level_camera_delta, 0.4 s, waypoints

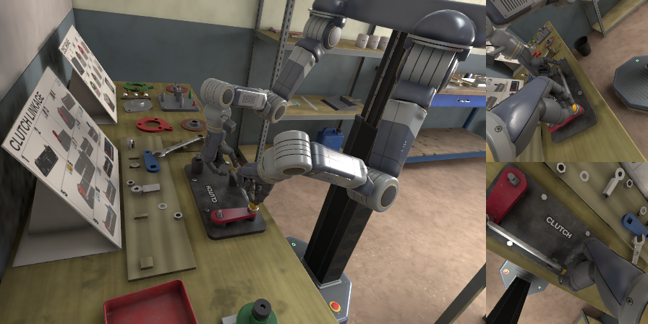R 30 484 757, 64 74 23, -69 68 -26, 14, tips 15 26 125, 15 66 125, 7 44 68, -10 40 60, -22 40 55. L 101 457 588, -1 100 2, 35 2 -94, 0, tips 15 -41 123, 24 -55 126, 6 -53 122, -10 -41 60, -22 -41 54. Base. Camera 527, 8 51 85, 99 -15 0

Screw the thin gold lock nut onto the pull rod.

R501500500490500528499t500500500i500501500m499500504r500500505l500499504 L499508499500500499501t501497500i499504499m500497503r500500500l500500500 B500500500
